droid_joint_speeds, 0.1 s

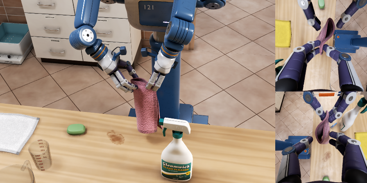R joints 144 -7 88 54 -66 -27, 582 -24 261, -3 67 -74, 100 5 0, 44, tips 0 -31 145, 12 30 147, -12 30 147. L joints 146 -13 80 36 -65 -8, 599 47 271, 1 -38 -93, -100 -1 -1, 2, tips 0 12 146, 12 -9 148, -12 -7 148. Torso joints 778. Camera 1586 227 1113, -73 -17 -66, -19 98 -5

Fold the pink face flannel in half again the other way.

[-0.01, -0.01, 0.01, 0.01, 0.01, -0.02, 0.65, 0.000, 0.000, 0.000, 0.000, 0.000, 0.000, 0.000, 0.000, 0.000, 0.00, 0.00, 0.00, 0.00, 0.00, 0.00, 1.00, 0.000, 0.000, 0.000, 0.000, 0.000, 0.000, 0.000, 0.000, 0.000, 0.000]
